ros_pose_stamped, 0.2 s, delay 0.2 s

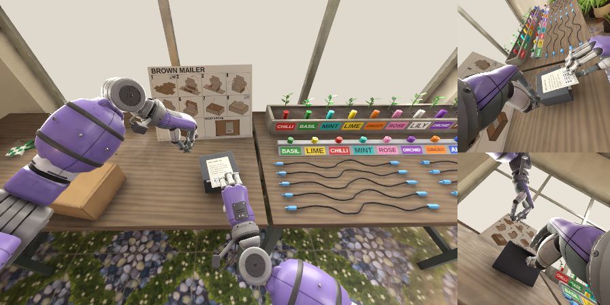R 475 8 78, 84 20 -50, 48 12 87, 23, tips 15 28 124, 21 65 125, 4 66 125, -13 66 121. L 561 120 154, 0 0 -100, -51 86 0, 0, tips 14 -38 124, 21 -48 125, 4 -49 125, -12 -51 122. Base. Head -1 45. Camera 163 -1 531, 71 -1 -71, -1 -100 0
right_pose: {position: {x: 0.4751, y: 0.0079, z: 0.0779}, orientation: {x: 0.536, y: 0.680, z: 0.394, w: 0.309}}
right_gripper: {position: 0.0226}
right_thumb: {thumb_x: 0.0151, thumb_y: 0.0281, thumb_z: 0.1239}
right_index: {index_x: 0.0211, index_y: 0.0653, index_z: 0.1251}
right_middle: {middle_x: 0.0041, middle_y: 0.0660, middle_z: 0.1250}
right_ring: {ring_x: -0.0128, ring_y: 0.0663, ring_z: 0.1214}
left_pose: {position: {x: 0.5612, y: 0.1199, z: 0.1535}, orientation: {x: 0.265, y: -0.964, z: 0.000, w: 0.000}}
left_gripper: {position: 0.0000}
left_thumb: {thumb_x: 0.0140, thumb_y: -0.0383, thumb_z: 0.1239}
left_index: {index_x: 0.0210, index_y: -0.0479, index_z: 0.1247}
left_middle: {middle_x: 0.0039, middle_y: -0.0489, middle_z: 0.1248}
left_ring: {ring_x: -0.0123, ring_y: -0.0509, ring_z: 0.1218}
base: {forward: 0.0000, left: 0.0000, turn_left: 0.000}
head: {pan: -0.010, tilt: 0.783}

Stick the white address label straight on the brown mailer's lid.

right_pose: {position: {x: 0.4849, y: 0.0097, z: 0.0785}, orientation: {x: 0.536, y: 0.680, z: 0.393, w: 0.308}}
right_gripper: {position: 0.0219}
right_thumb: {thumb_x: 0.0152, thumb_y: 0.0290, thumb_z: 0.1240}
right_index: {index_x: 0.0210, index_y: 0.0652, index_z: 0.1251}
right_middle: {middle_x: 0.0041, middle_y: 0.0651, middle_z: 0.1250}
right_ring: {ring_x: -0.0128, ring_y: 0.0648, ring_z: 0.1215}
left_pose: {position: {x: 0.5610, y: 0.1198, z: 0.1535}, orientation: {x: 0.265, y: -0.964, z: 0.000, w: 0.000}}
left_thumb: {thumb_x: 0.0140, thumb_y: -0.0413, thumb_z: 0.1229}
left_index: {index_x: 0.0213, index_y: -0.0492, index_z: 0.1247}
left_middle: {middle_x: 0.0039, middle_y: -0.0493, middle_z: 0.1248}
left_ring: {ring_x: -0.0123, ring_y: -0.0516, ring_z: 0.1218}
base: {forward: -0.0001, left: 0.0001, turn_left: 0.000}
